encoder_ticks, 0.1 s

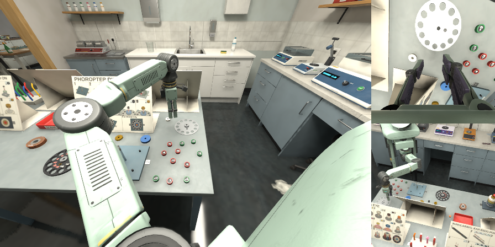R joints -10 109 86 77 72 99 40, 721 -298 110, -1 0 -100, -94 33 1, 44. Torso joints 613. Base. Head -34 40. Camera 226 -48 492, 63 -43 -64, -56 -83 0
1940,3291,3023,2921,2864,3169,2502,44,613,0,0,2048,1657,2505

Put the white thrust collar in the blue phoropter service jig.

2000,3255,3062,2794,2907,3154,2598,44,613,0,0,2048,1657,2505
